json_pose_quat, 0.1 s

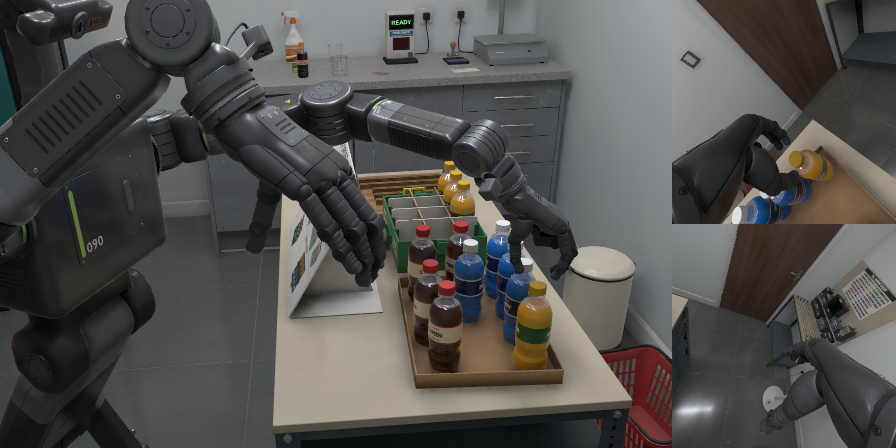R 553 -251 458, 0 0 -100, 100 0 0, 96, tips 15 -12 123, 21 106 124, 4 106 125, -13 107 122, -28 104 102. L 713 252 203, -1 1 -100, -99 -16 1, 41, tips 15 -19 124, 24 -75 126, 6 -75 125, -10 -40 66, -21 -39 60. Base. Camera 782 -719 731, -36 83 -43, 92 38 -4
{"right": {"position": [0.553, -0.251, 0.458], "rotation": [0.001, -0.707, -0.707, -0.001], "gripper": 0.096, "thumb": [0.015, -0.012, 0.123], "index": [0.021, 0.106, 0.124], "middle": [0.004, 0.106, 0.125], "ring": [-0.013, 0.107, 0.122], "little": [-0.028, 0.104, 0.102]}, "left": {"position": [0.713, 0.252, 0.203], "rotation": [0.001, 0.762, -0.647, -0.005], "gripper": 0.041, "thumb": [0.015, -0.019, 0.124], "index": [0.024, -0.075, 0.126], "middle": [0.006, -0.075, 0.125], "ring": [-0.010, -0.040, 0.066], "little": [-0.021, -0.039, 0.060]}, "base": [0.000, 0.000, 0.000]}

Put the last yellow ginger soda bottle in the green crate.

{"right": {"position": [0.553, -0.250, 0.458]}, "left": {"position": [0.715, 0.249, 0.194], "rotation": [-0.001, 0.761, -0.649, -0.004], "middle": [0.006, -0.074, 0.125]}}
